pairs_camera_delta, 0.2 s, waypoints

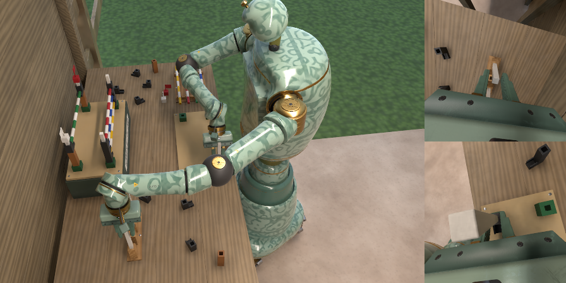R 26 83 1440, 6 95 30, -99 9 -8, 21. L -264 280 1131, 1 75 66, -99 10 -9, 26. Base. Camera 1188, 0 -67 -74

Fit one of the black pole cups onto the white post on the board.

R: position x=+0 y=-1 z=-1 rotation rx=+0.1 ry=+0.3 rz=-0.6 grip=+16 | L: position x=+0 y=+0 z=+0 rotation rx=-0.2 ry=-0.5 rz=-0.6 grip=-20 | base forward=+0 left=+0 turn_left=+0.0
